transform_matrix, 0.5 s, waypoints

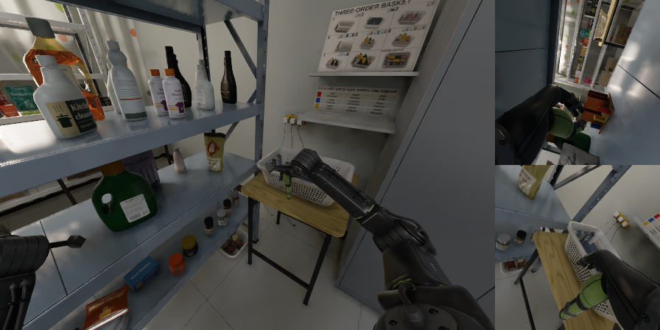R 518 -451 882, 10 -9 -99, 89 -43 13, 96, tips 15 -10 124, 21 99 126, 4 103 125, -13 104 121, -28 103 103. L 590 391 923, 18 75 -63, -85 -20 -49, 12, tips 15 -33 125, 24 -60 125, 6 -60 125, -10 -40 66, -22 -39 59. Base. Head -29 29. Camera 102 -45 1288, 77 -42 -48, -48 -88 0
right matrix: 0.437 0.894 0.103 0.518 0.899 -0.428 -0.095 -0.451 -0.041 0.134 -0.990 0.882; gripper: 0.096; thumb: 0.015 -0.010 0.124; index: 0.021 0.099 0.126; middle: 0.004 0.103 0.125; ring: -0.013 0.104 0.121; little: -0.028 0.103 0.103
left matrix: 0.491 -0.851 0.185 0.590 -0.626 -0.197 0.755 0.391 -0.606 -0.486 -0.629 0.923; gripper: 0.012; thumb: 0.015 -0.033 0.125; index: 0.024 -0.060 0.125; middle: 0.006 -0.060 0.125; ring: -0.010 -0.040 0.066; little: -0.022 -0.039 0.059
base: 0.000 0.000 0.000
head: -0.499 0.498

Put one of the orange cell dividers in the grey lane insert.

right matrix: 0.437 0.894 0.104 0.518 0.899 -0.428 -0.095 -0.451 -0.040 0.134 -0.990 0.882; index: 0.021 0.104 0.125; middle: 0.004 0.104 0.126
left matrix: 0.492 -0.849 0.192 0.652 -0.628 -0.194 0.753 0.466 -0.603 -0.491 -0.629 0.915; index: 0.024 -0.060 0.126; ring: -0.010 -0.040 0.065; little: -0.021 -0.039 0.059
